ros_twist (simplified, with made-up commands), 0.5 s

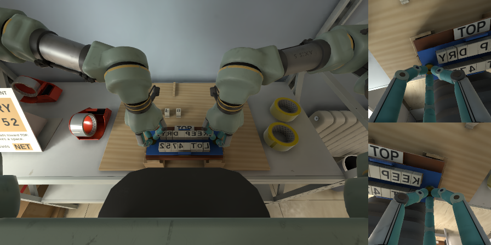R 334 -106 1008, 0 0 -100, -29 -96 1, 8, tips 0 -12 147, 11 6 146, -10 6 146. L 335 104 1009, 0 -1 -100, 24 -97 0, 9, tips 0 12 147, 11 -7 146, -11 -7 147. Base. Head 0 54. Camera 99 0 1416, 58 0 -81, 0 -100 0

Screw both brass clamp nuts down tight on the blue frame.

right_twist: {linear: {x: 0.000, y: 0.000, z: 0.000}, angular: {x: 0.00, y: 0.00, z: 2.14}}
right_gripper: {position: 0.009}
right_thumb: {thumb_x: 0.000, thumb_y: 0.000, thumb_z: 0.000}
right_index: {index_x: 0.000, index_y: 0.000, index_z: 0.000}
right_middle: {middle_x: 0.000, middle_y: 0.000, middle_z: 0.000}
left_twist: {linear: {x: 0.001, y: 0.001, z: 0.000}, angular: {x: 0.01, y: 0.00, z: 2.14}}
left_gripper: {position: 0.009}
left_thumb: {thumb_x: 0.000, thumb_y: 0.000, thumb_z: 0.000}
left_index: {index_x: 0.000, index_y: 0.000, index_z: 0.000}
left_middle: {middle_x: 0.000, middle_y: 0.000, middle_z: 0.000}
cmd_vel: {linear: {x: 0.000, y: 0.000}, angular: {z: 0.000}}
head: {pan: 0.00, tilt: 0.00}
